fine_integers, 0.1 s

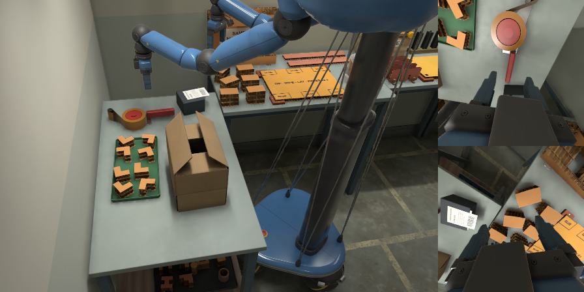R 672 -67 248, 0 0 -100, 18 -98 0, 94. L 668 368 203, 0 0 -100, 85 -53 0, 57. Base. Camera -502 1139 1048, 51 -55 -66, -71 -70 3
67174,-6659,24761,31256,2879,-26,9400,66828,36750,20285,27449,15269,-4,5678,0,0,0

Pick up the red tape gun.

67223,-6655,22932,31261,2882,-10,9400,66816,36759,18462,27449,15269,1,5678,-1,-7,-3
